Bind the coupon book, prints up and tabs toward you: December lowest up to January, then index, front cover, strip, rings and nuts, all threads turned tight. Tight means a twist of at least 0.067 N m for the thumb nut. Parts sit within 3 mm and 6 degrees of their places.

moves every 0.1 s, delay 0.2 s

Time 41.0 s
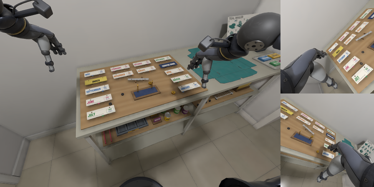C547 R559570342500600500484500599096t515488623i521606624m504606625r487607622l472604602e624505267 L424555344500600500516500401096t515512623i521394624m504394625r487393622l472396602e379547270

hold
R500498500 L500498500
R500492500e500493500 L500493500e500493500
R500485500e500484500 L500485500e500485500
R500478500e500479500 L500478499e500479500
R500474499e500478499 L500474499e501477501
R500474499e500478498 L500474500e501476501
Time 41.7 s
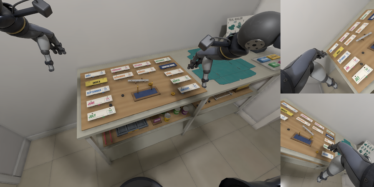C547 R559570342500600500484500599096t515488623i521606624m504606625r487607622l472604602e624505266 L424555344500600500516500401096t515512623i521394624m504394625r487393622l472396602e379547270

R500477500e500479499 L500477500e500478500
R500480500e500480500 L500480500e500480500
R500480500e500480500 L500480500e500480500
R500480500e500480500 L500480500e500480500
R500481500e500480501 L500480500e500481500
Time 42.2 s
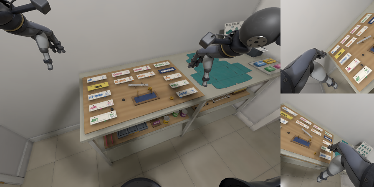C547 R559568342500600500484500599096t515488623i521606624m504606625r487607622l472604602e624505266 L424553344500600500516500401096t515512623i521394624m504394625r487393622l472396602e379546270

R500481500e500479501 L500480500e500480500
R500479500e500479500 L500479500e500479499
R500480500e500480500 L500481499e499480499
R500483500e500481501 L500484499e499482499
R500490499e500484502 L500490500e499486498
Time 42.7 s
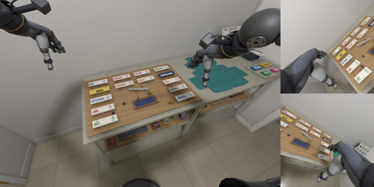C547 R559568342500600500484500599096t515488623i521606624m504606625r487607622l472604602e624506266 L424553344500600500516500401096t515512623i521394624m504394625r487393622l472396602e379547270

hold
L500500500
hold
hold
R500499500
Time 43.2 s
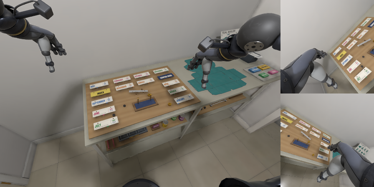C547 R559570342500600500484500599096t515488623i521606624m504606625r487607622l472604602e624505266 L424555343500600500516500401096t515512623i521394624m504394625r487393622l472396602e378547269

B500500498
B500500491
B500500479
L501499501 B500500466
R503500500 B500500454
L503499500 B500500444
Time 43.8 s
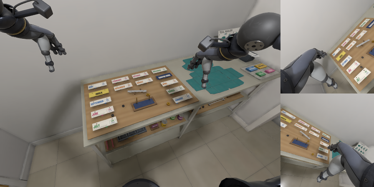C547 R559570342500600500484500599096t515488623i521606624m504606625r487607622l472604602e625505265 L424555344500600500516500401096t515512623i521394624m504394625r487393622l472396602e380547272

L503500500 B500500436
R501499499 B500500429
B500500424
B500500422
R501500499 B500500422
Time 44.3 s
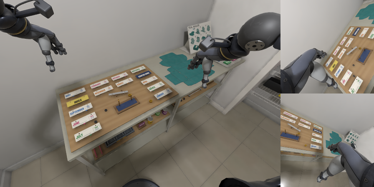C547 R560570342500600500484500599096t515488623i521606624m504606625r487607622l472604602e626505263 L425555344500600500516500401096t515512623i521394624m504394625r487393622l472396602e380547274

B500500423
B500500426
B500500432
B500500440
B500500450
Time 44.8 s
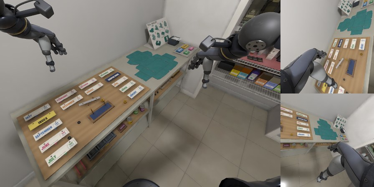C547 R560570342500600500484500599096t515488623i521606624m504606625r487607622l472604602e625505263 L425555344500600500516500401096t515512623i521394624m504394625r487393622l472396602e380547273

R498500500 B500500460
L498500499 B500500472
B500500484
R498499500 L497500499 B502500495
B509500500
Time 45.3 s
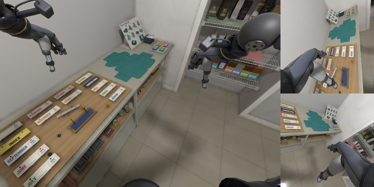C547 R559570342500600500484500599096t515488623i521606624m504606625r487607622l472604602e624505266 L424555344500600500516500401096t515512623i521394624m504394625r487393622l472396602e378547270

B521500501
B533500500
B543500500
B551500500
B559500500
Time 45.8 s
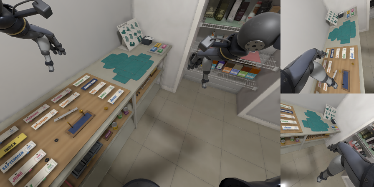C547 R559570342500600501484499599096t515488623i521606624m504606625r487607622l472604602e624505271 L424555344500600501516501401096t515512623i521394624m504394625r487393622l472396602e378547274

R499500501 B564500500
B566500499
L500500501 B567500499
B566500499
B563500500
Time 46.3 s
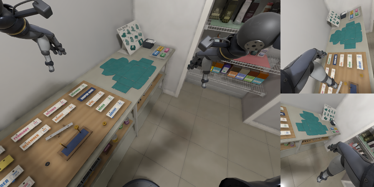C547 R559570342500600500484500599096t515488623i521606624m504606625r487607622l472604602e623505270 L424555344500600500516500401096t515512623i521394624m504394625r487393622l472396602e378547273

B557500500
B549500500
B540500500
B530500500
B518500500
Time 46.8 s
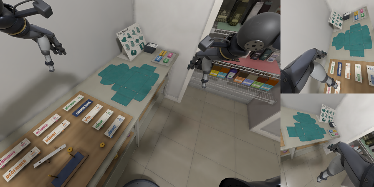C547 R559570342500600500484500599096t515488623i521606624m504606625r487607622l472604602e624505267 L424555343500600500516500401096t515512623i521394624m504394625r487393622l472396602e378547270

hold
B501500505
B500500515
B500500527
B500500537
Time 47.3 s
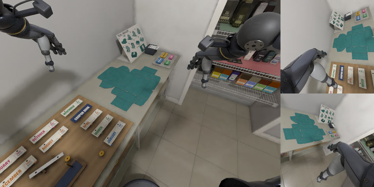C547 R559570342500600500484500599096t515488623i521606624m504606625r487607622l472604602e623505268 L424555344500600500516500401096t515512623i521394624m504394625r487393622l472396602e378547269

R497501503 L497502502 B500500546
L497501500 B500500555
B500500562
B500500568
R499499499 B500500573
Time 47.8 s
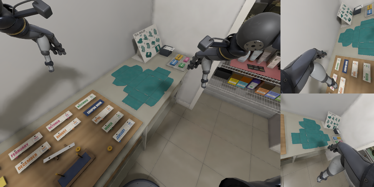C547 R559570342500600500484500599096t515488623i521606624m504606625r487607622l472604602e622505269 L424555343500600500516500401096t515512623i521394624m504394625r487393622l472396602e377547266

L500500500 B500500578
L499500500 B500500580
R499500500 B500500582
B500500582
B500500581
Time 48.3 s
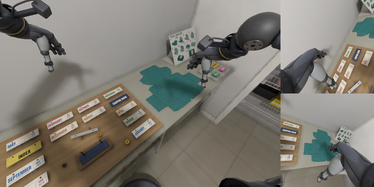C547 R559570342500600500484500599096t515488623i521606624m504606625r487607622l472604602e623504267 L424555343500600500516500401096t515512623i521394624m504394625r487393622l472396602e378547269

B500500578
B500500574
B500500568
L501500500 B500500562
R501500499 B500500554
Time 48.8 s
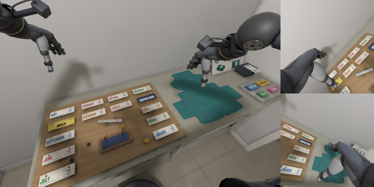C547 R559570342500600500484500599096t515488623i521606624m504606625r487607622l472604602e624504267 L424555343500600500516500401096t515512623i521394624m504394625r487393622l472396602e378547269

B500500546
L502499500 B500500536
R502500500 B500500527
R502500500 L502500501 B500500516
R502500499 L502500501
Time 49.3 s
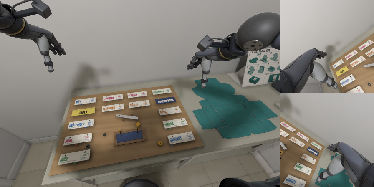C547 R559570342500600500484500599096t515488623i521606624m504606625r487607622l472604602e623504268 L424555343500600500516500401096t515512623i521394624m504394625r487393622l472396602e378547268

R502500499
hold
hold
hold
hold
